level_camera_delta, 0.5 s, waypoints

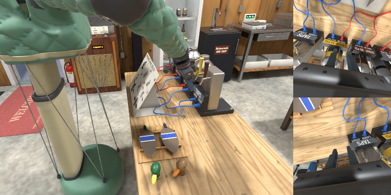R 211 423 808, 36 93 9, -15 -4 99, 30. L 174 377 1168, 30 95 1, -15 4 99, 30. Base. Camera 664, -1 51 86, 100 2 0

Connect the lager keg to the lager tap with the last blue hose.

R477459461495500503500 L470455518504500503500
